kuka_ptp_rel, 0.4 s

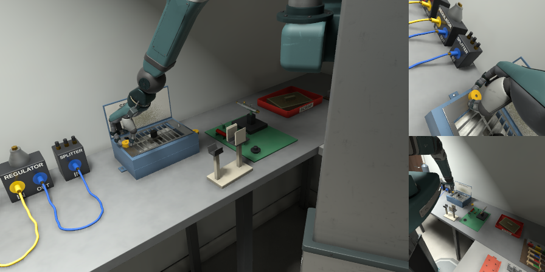R joints -88 85 62 -5 5, 69 678 89, -5 1 -100, 11 99 0, 7, tips 11 31 123, 19 63 124, 6 44 64. Torso joints 950. Camera -653 119 590, 80 33 -49, 35 -94 -7

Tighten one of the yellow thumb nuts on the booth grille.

PTP_REL {A1 0.98, A2 -0.23, A3 4.18, A4 -7.33, A5 21.39}
GRIP(0.0)
SET_thumb({thumb_x 1.4, thumb_y 0.5, thumb_z -0.3})
SET_middle({middle_x 0.0, middle_y 0.7, middle_z -0.9})
